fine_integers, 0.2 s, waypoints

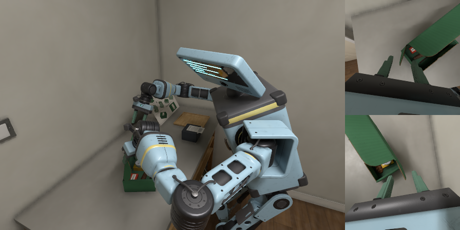R 600 -137 237, 30 38 -88, 94 -27 21, 50. L 548 181 233, 47 -24 -85, -68 -71 -17, 50. Base. Camera 304 798 754, 9 -89 -44, -100 -9 -2
59957,-13720,23714,-22986,-18320,-7376,4990,54818,18078,23326,27425,-11835,8439,4970,0,0,0

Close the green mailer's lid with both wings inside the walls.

60913,-13675,19630,-22039,-19352,-6848,990,55584,18408,19134,27170,-12279,8216,970,-15,-1,0
